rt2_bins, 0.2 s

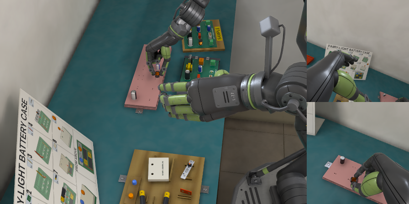R 516 -200 78, 8 35 -93, 97 -24 0, 3, tips 15 33 125, 16 58 126, 6 44 67, -10 42 60, -21 40 54. L 466 281 463, 22 -81 -55, -96 -27 1, 96, tips 15 12 123, 21 -106 124, 4 -106 125, -13 -107 122, -28 -104 102. Base. Camera 552 880 1022, -1 -71 -71, -100 7 -5

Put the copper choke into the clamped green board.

0 105 136 128 76 142 104 255 129 130 127 128 125 127 128 128 128 128 128 127 128 129 127 129 129 128 128 128 128 0 128 128 128 128 128 128 128 128 128 128 128 128 128 128 128 128 128 128
